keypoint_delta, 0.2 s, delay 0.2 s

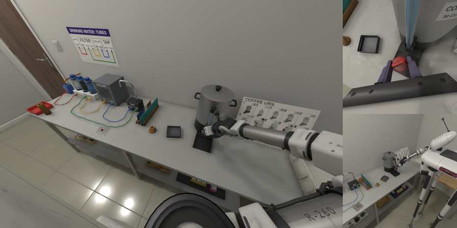R 220 557 452, -13 82 56, 97 -1 24, 38. Base. Camera 715, 0 68 74, 100 0 0

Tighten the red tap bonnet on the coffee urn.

R498500499515500506490500498 B500500500
